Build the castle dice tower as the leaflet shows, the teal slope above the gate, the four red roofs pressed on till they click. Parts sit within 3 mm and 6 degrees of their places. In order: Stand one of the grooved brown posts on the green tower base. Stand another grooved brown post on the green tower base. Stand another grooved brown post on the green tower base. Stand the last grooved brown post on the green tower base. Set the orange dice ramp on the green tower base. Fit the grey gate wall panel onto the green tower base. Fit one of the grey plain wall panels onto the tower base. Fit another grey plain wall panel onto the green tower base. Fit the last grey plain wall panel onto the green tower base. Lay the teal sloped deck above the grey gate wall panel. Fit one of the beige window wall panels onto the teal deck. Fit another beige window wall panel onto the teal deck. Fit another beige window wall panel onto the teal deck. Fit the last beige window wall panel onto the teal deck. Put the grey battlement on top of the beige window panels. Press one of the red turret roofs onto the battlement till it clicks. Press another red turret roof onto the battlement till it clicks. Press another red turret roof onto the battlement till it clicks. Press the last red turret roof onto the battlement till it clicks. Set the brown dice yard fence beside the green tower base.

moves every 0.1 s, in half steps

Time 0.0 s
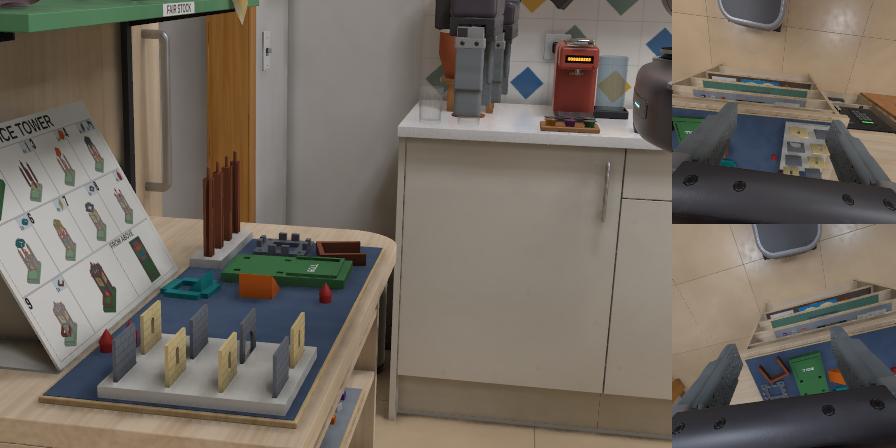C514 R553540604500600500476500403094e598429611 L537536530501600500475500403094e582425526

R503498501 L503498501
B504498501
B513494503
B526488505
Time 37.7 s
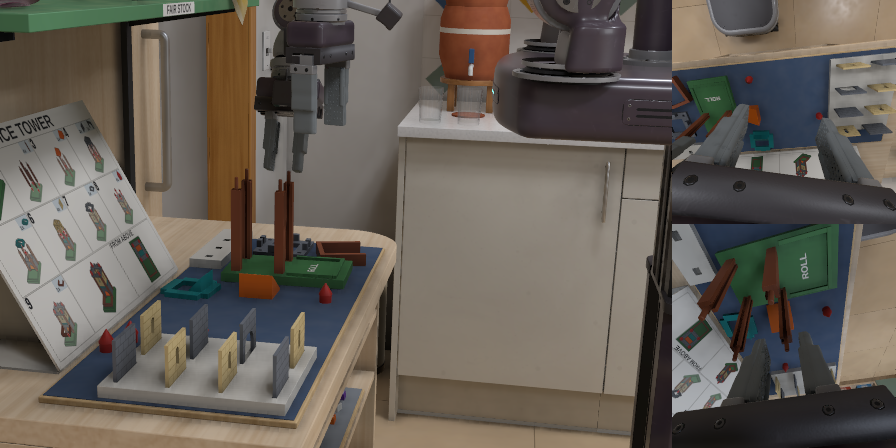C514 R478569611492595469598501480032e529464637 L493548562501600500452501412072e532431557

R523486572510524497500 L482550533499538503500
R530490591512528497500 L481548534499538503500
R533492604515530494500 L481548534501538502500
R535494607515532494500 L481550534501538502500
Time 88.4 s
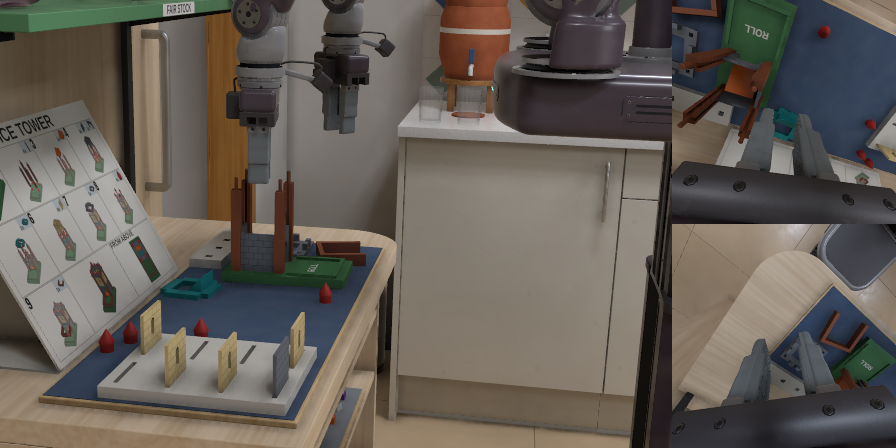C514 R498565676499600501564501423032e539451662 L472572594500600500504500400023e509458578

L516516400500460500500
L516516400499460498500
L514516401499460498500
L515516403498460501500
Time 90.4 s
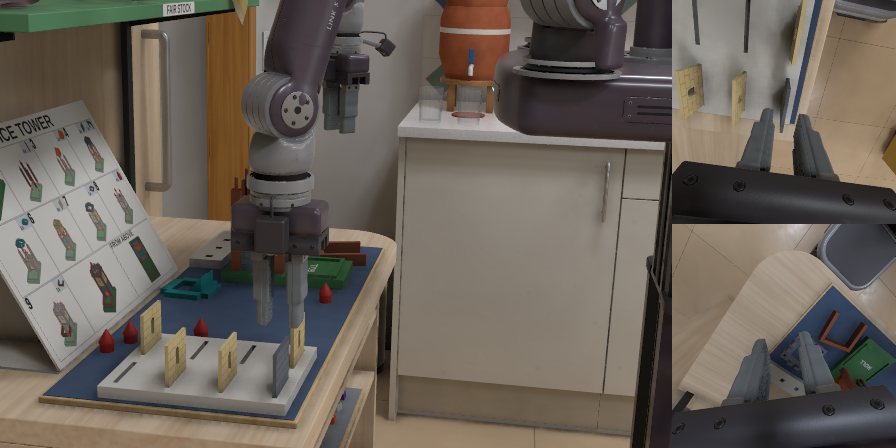C514 R499564675499600501564501423032e539451662 L485591500501600501598499481023e510471517

hold
hold
L502496503500500500500
hold
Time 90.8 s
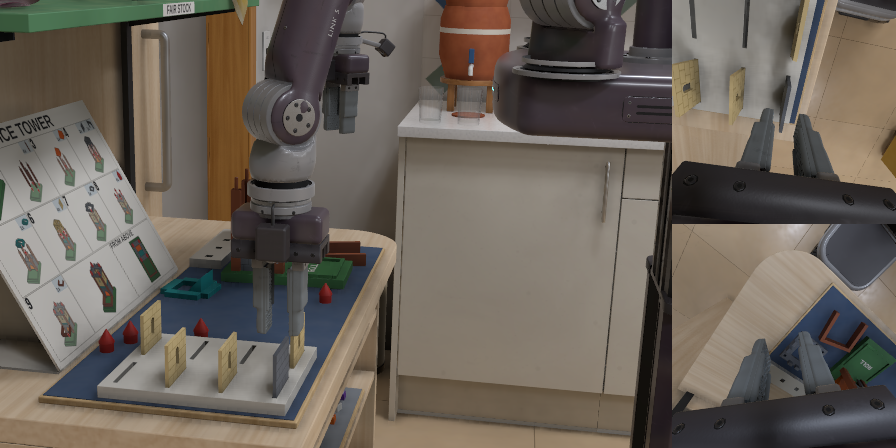C514 R498564675499600501564501423032e539451662 L485592500501600501598499482023e510472516

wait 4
L502498503
hold
hold
hold
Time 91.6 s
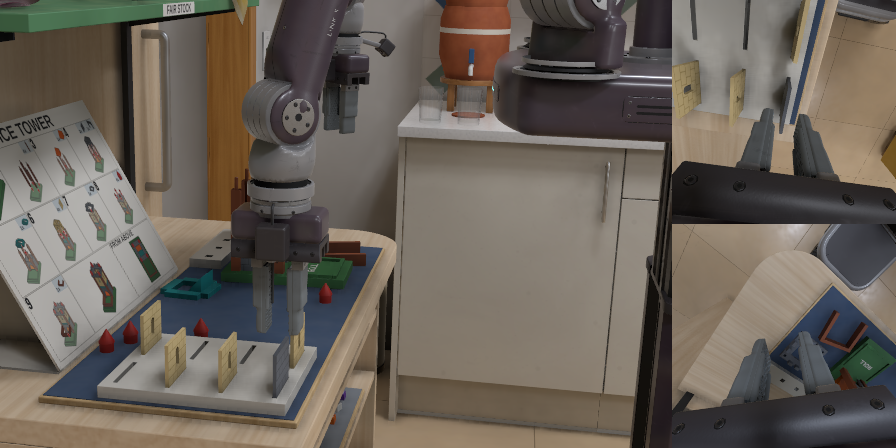C514 R498564675499600501564501423032e539451662 L485592500501600501598499482023e510472516

L502512503
L504526507
L504532507
L502528503
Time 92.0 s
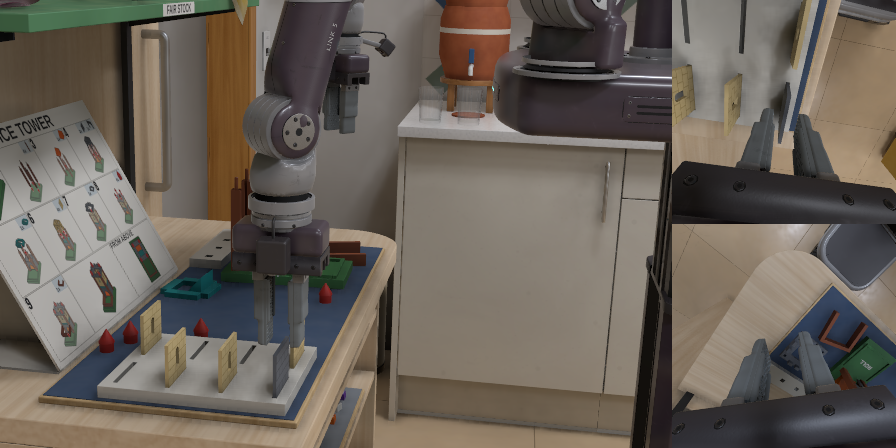C514 R498564675499600501564501423032e539451662 L485597501501600501598499482023e509475516

L503516501
hold
hold
L504496502498498501476
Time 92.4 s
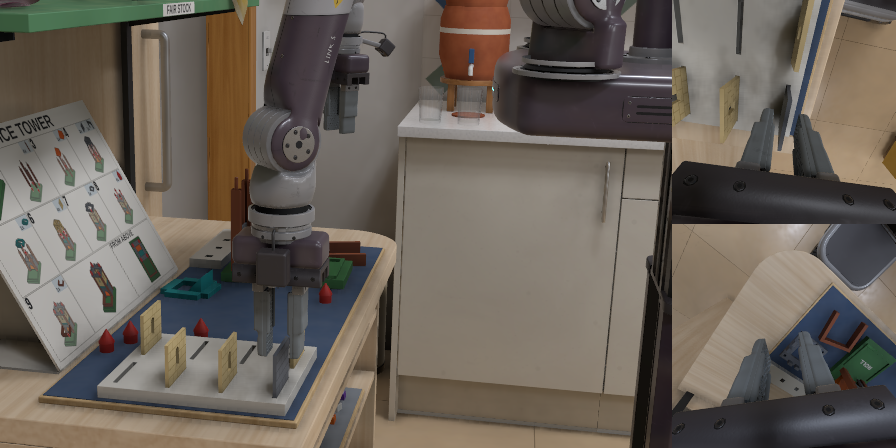C514 R498564675499600501564501423032e539451662 L485599501501600501598499482023e508477516

hold
L501498502500500500500
hold
hold
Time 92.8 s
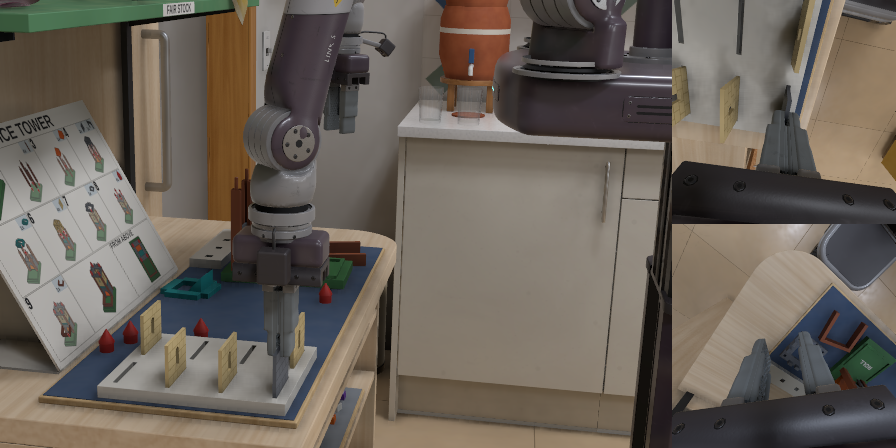C514 R498564675499600501564501423032e539451662 L485599501501600500598499483002e508477516

hold
L503480501
L504462502500502500500
L512452516500508500500
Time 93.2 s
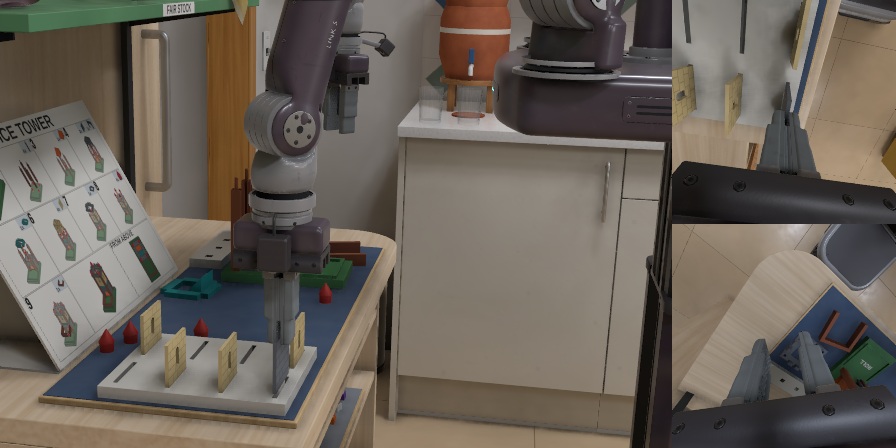C514 R498564675499600501564501423032e539451662 L485594501501600500598499481002e509474516

L524450533500514500500
L538444554500522500500
L550436570500530500500
L557432578501536497500
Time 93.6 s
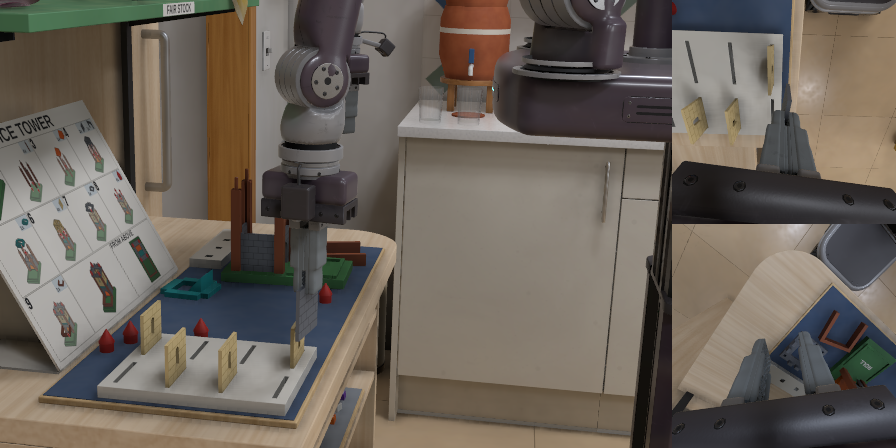C514 R498564675499600501564501423032e539451662 L493582513500600500593500464002e513461523

L557430582501538497500
L550434586502538499500
L540438592502538499500
L522446601502540499500
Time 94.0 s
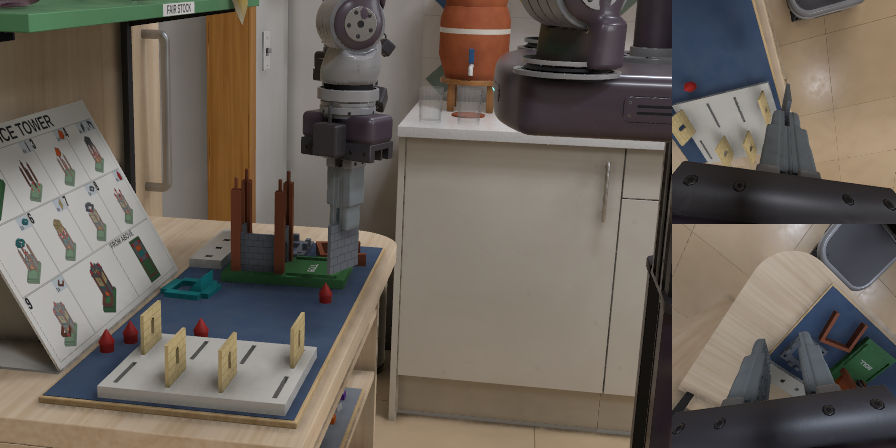C514 R499564675499600501564501423032e539451662 L502569531500600499581499441002e521446536

L501458608502540499500
L480470613502540499500
L466478612503538498500
L461482611503536498500
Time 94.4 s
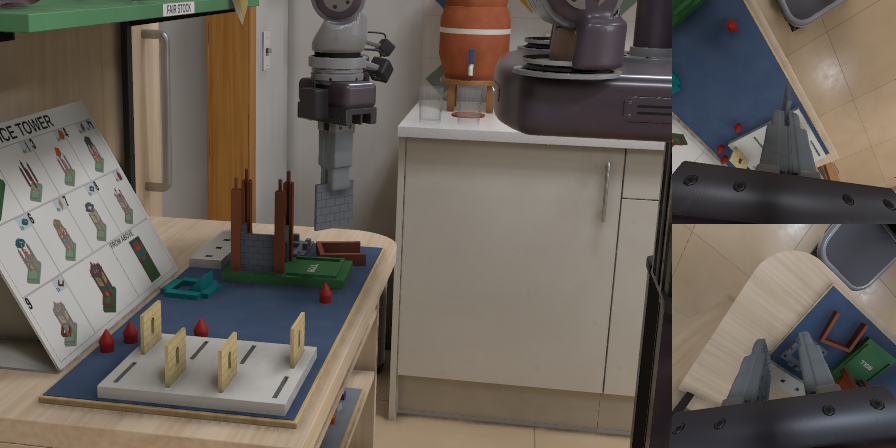C514 R498564676499600501564501423032e539451662 L497563553501600499561498421002e523441552

L459482612503536501500
L462484613503538501500
L462484613503538501500
L462486613503538501500
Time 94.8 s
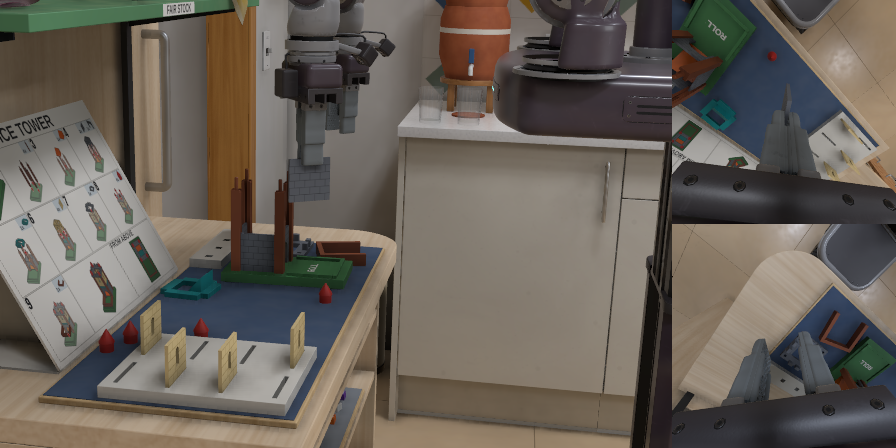C514 R499564676499600501564501423032e539451662 L489560576501600498538498408002e522442565

L460488614503536501500
L460488614503536501500
L461490615503536501500
L464490613502536499500
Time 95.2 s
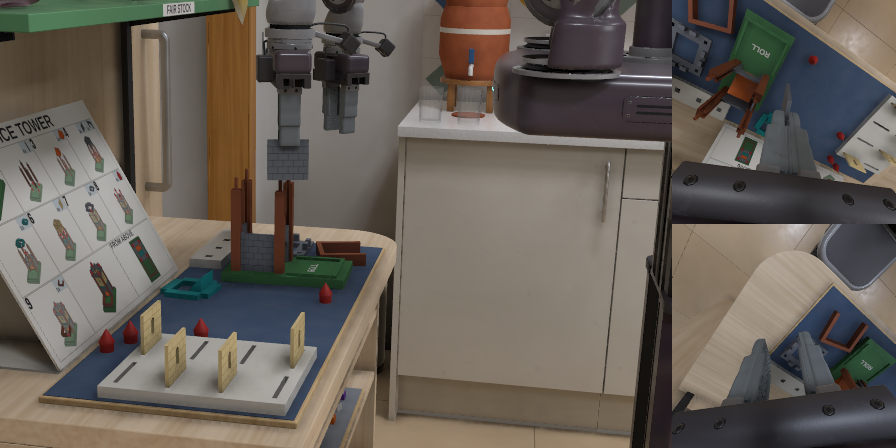C514 R498564676499600501564501423032e539451662 L481558599501600499514499401002e520446578

L463490612502538499500
L465490606503536501500
L469494594503530501500
L478504566503522501500
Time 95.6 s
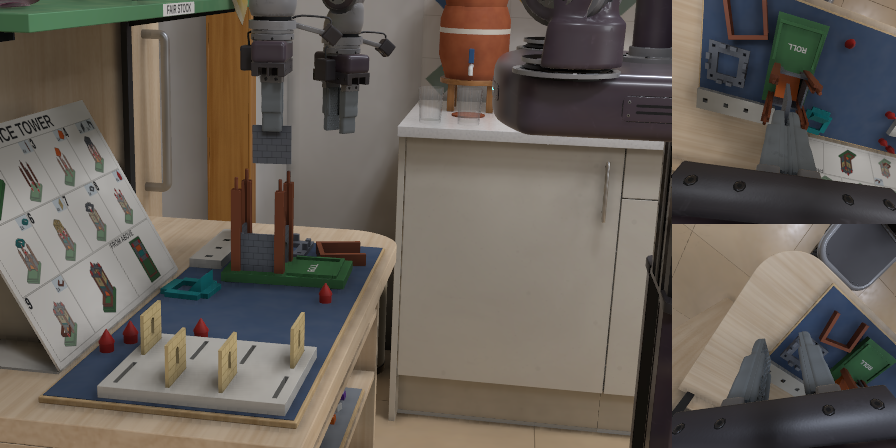C514 R498564676499600501564501423032e539451662 L474557619501600499490499400002e517453589

L488512539503514501500
L496512516
L499504503501502502500
hold
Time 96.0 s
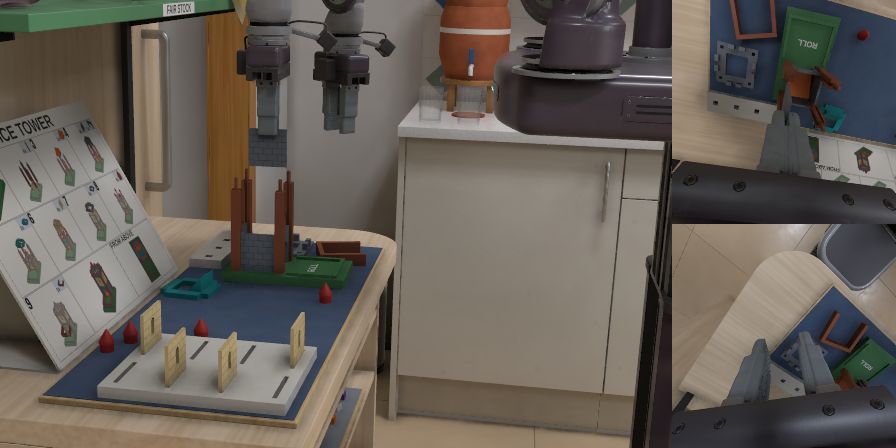C514 R499564676499600501564501423032e539451662 L473559623501600500486500401002e516457592

hold
L502498499
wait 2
L502498496
hold
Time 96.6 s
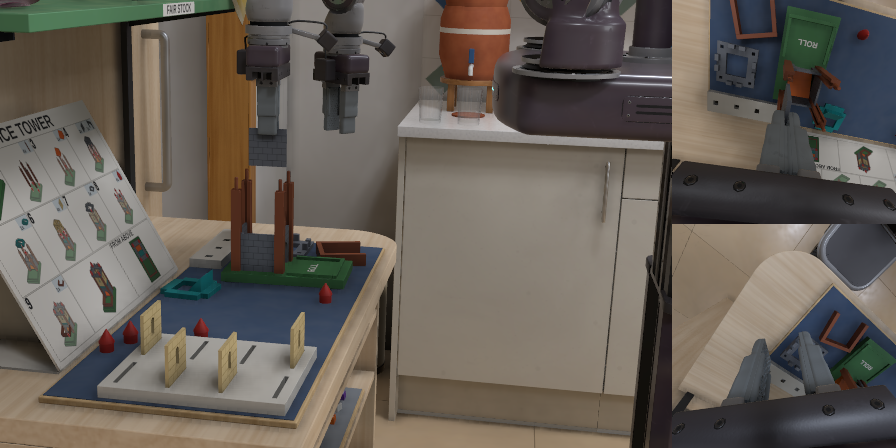C514 R498564676499600501564501423032e539451662 L473559623501600499486500401002e516457592

hold
L501498497
hold
L502500499
L502504499
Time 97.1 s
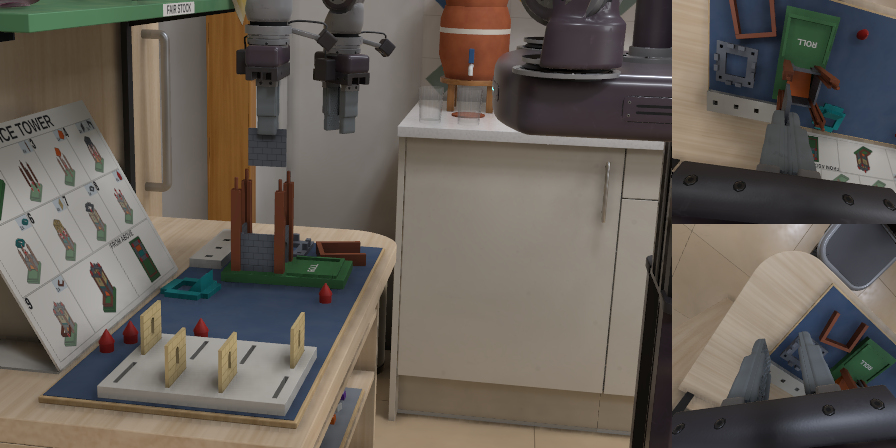C514 R499564676499600501564501423032e539451662 L473559623501600499486500401002e516457592

L503508498
L502508496
L502508496
L501508497
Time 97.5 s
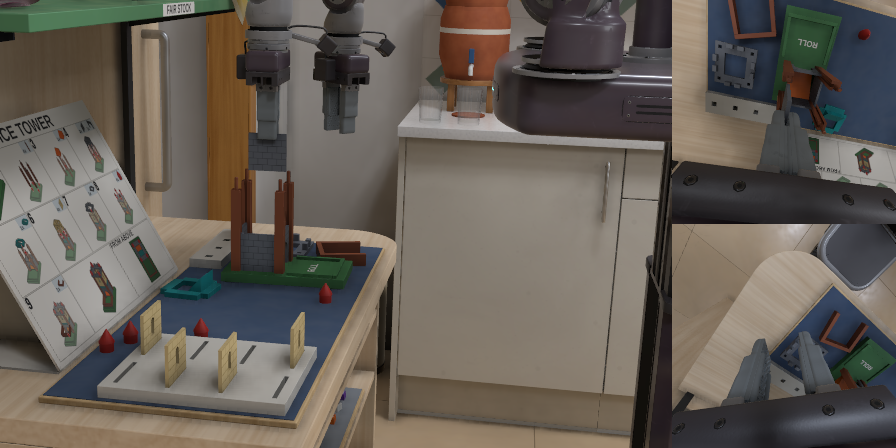C514 R499564676499600501564501423032e539451662 L473561622501600499486500401002e515458592

L502508499
L502510499
L503510498
L503508498
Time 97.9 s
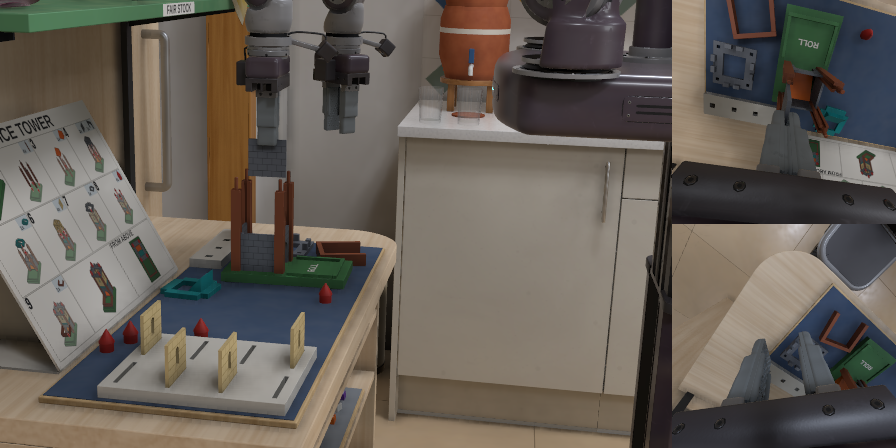C514 R499564676499600501564501423032e539451662 L473563623501600499486500401002e515459592

L502508499
L501508497
L501508497
L502508499
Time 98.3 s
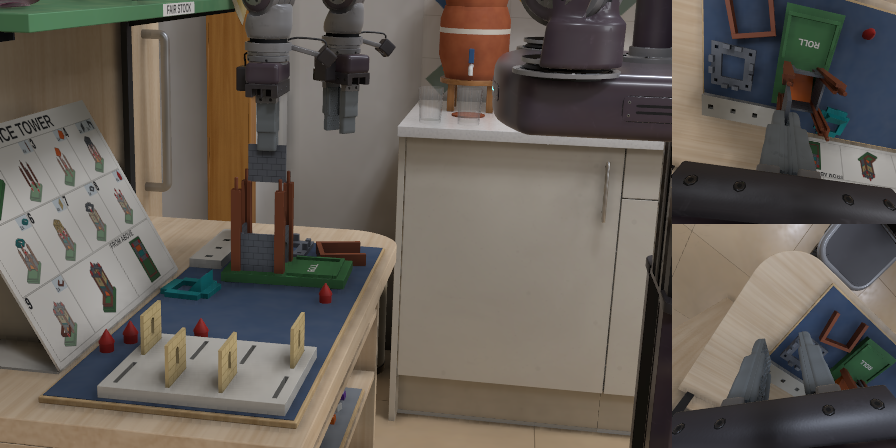C514 R499564676499600501564501423032e539451662 L473565623501600499486500401002e514460593

L502506499
hold
hold
hold
L503514498
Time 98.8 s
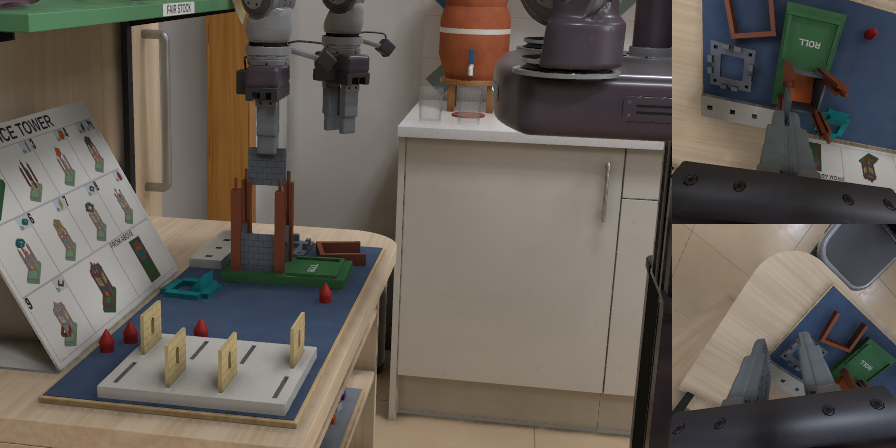C514 R499564676499600501564501423032e539451662 L473566623501600499486500401002e514461593

L503532498
L501552497
L501564497
L502572499
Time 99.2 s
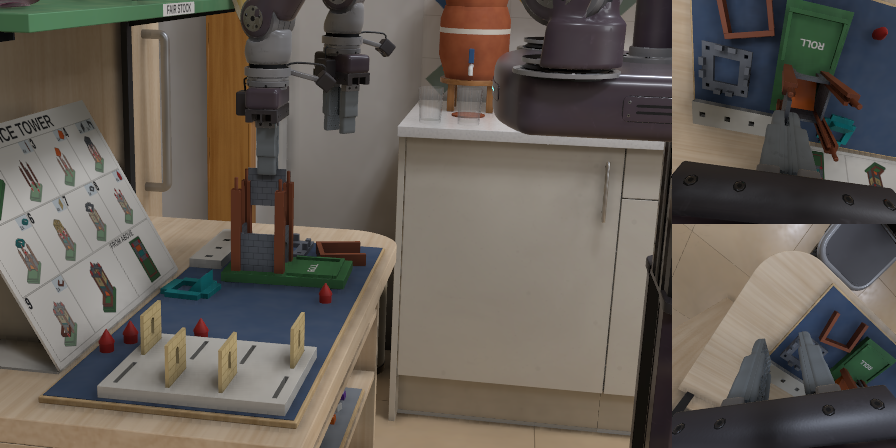C514 R499564676499600501564501423032e539451662 L473576623501600499486499401002e511468595

L502572499
L502568499
L502560496
L503546498
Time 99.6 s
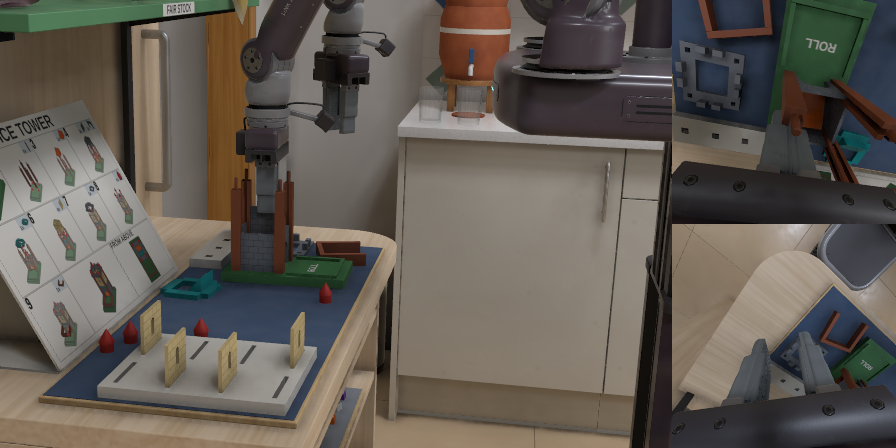C514 R498564676499600501564501423032e539451662 L473591623501600499486499401002e508479597

L502530499
L503514498
hold
hold
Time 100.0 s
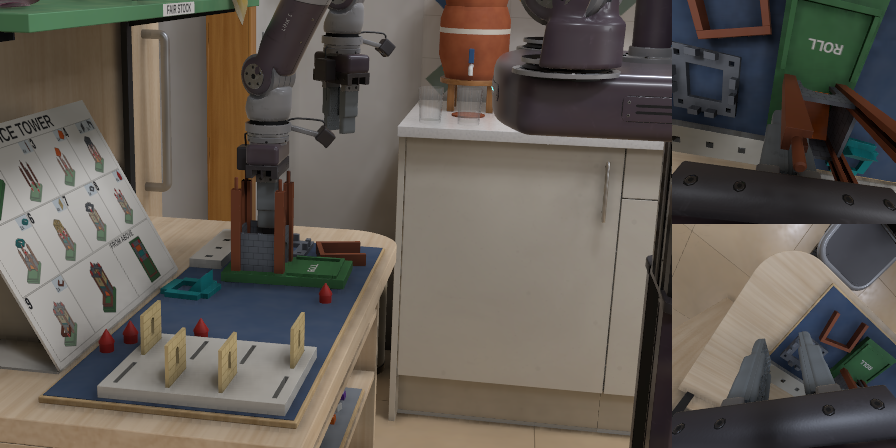C514 R499564676499600501564501423032e539451662 L473595623501600499486500401002e507483598

hold
L501498497498500501513
hold
L502498499500500500500
hold
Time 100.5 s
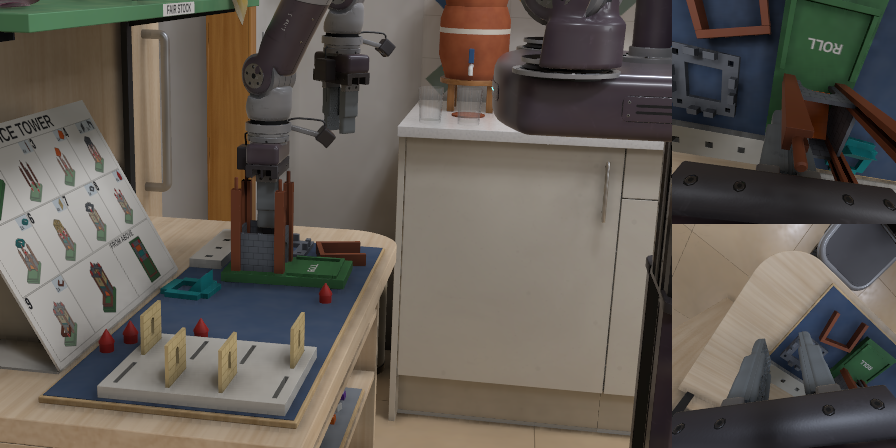C514 R499564676499600501564501423032e539451662 L473595623500600499486499401002e508483598

hold
hold
hold
hold
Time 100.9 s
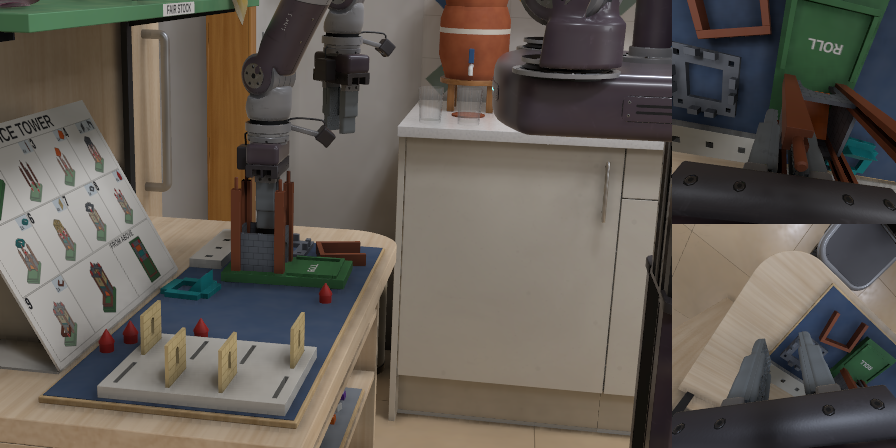C514 R499564676499600501564501423032e539451662 L473595623501600499486499401015e508483598

hold
hold
L501478497
L501456497
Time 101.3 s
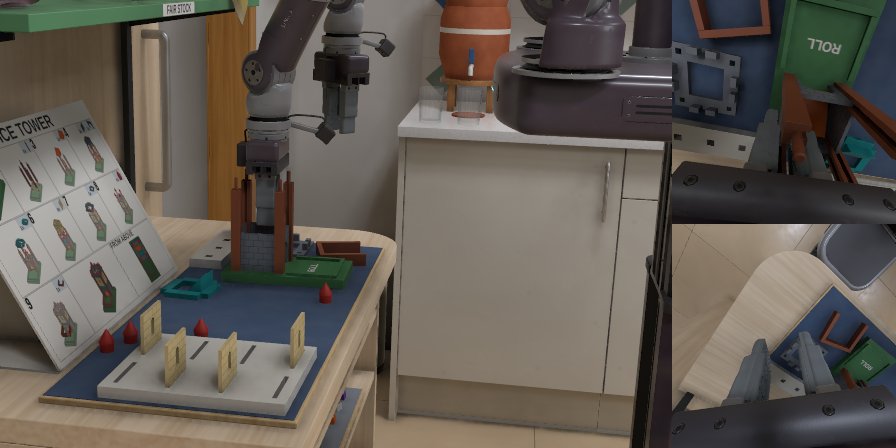C514 R498565676499600501564501423032e539451662 L472592623500600499486499401015e508482598

L502424499
L503408498
L502406496
L502422492
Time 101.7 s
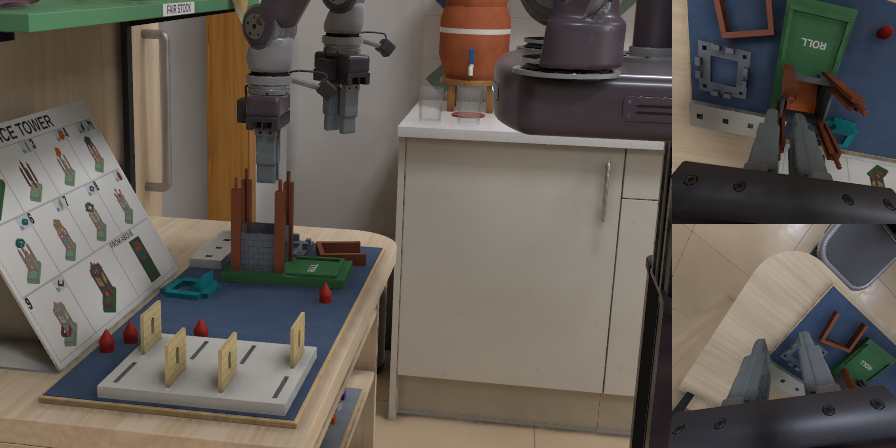C514 R499564676499600501564501423032e539451662 L473575622500600499486499401015e511468595

L499454475
L494486455499502498500
L491508424499504498500
L486518401500506500500
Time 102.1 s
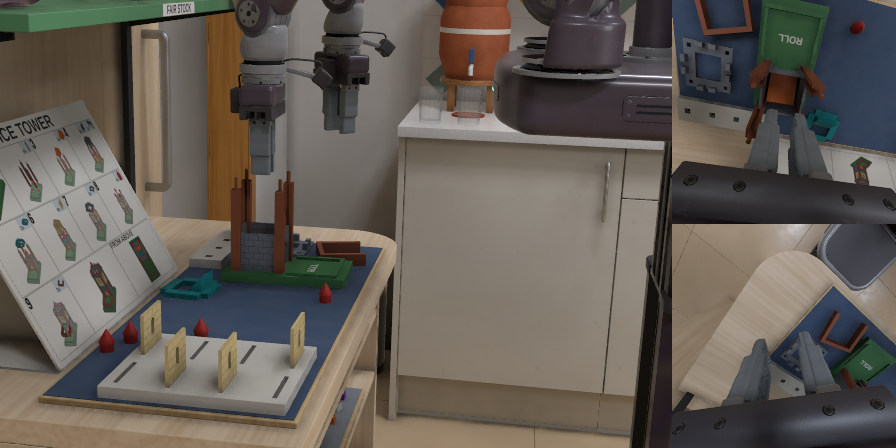C514 R498565676499600501564501423032e539451662 L471573611501600499484499401015e511463589

L485526391500508500500
L480530391500508500500
L476542403500508500500
L466552425498508501500
